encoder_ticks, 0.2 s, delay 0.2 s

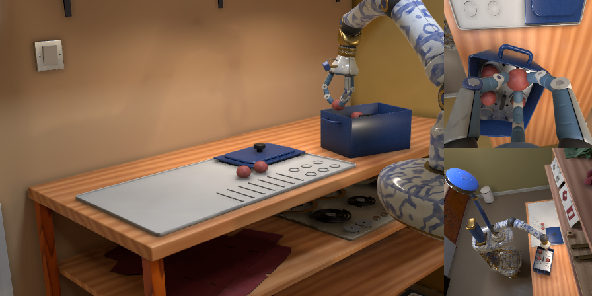R joints 23 44 -11 65 16 69 -2, 595 -251 170, 11 9 -99, 83 -56 4, 31, tips 0 -24 145, 21 12 145, -19 11 145. Torso joints 578. Base. Camera -547 1294 505, 72 -65 -25, -67 -74 -4
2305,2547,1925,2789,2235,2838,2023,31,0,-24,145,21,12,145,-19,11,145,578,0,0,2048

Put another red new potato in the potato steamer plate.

2360,2631,1944,2633,2238,2904,1950,16,0,-8,138,2,-1,134,-1,-1,135,578,0,0,2048
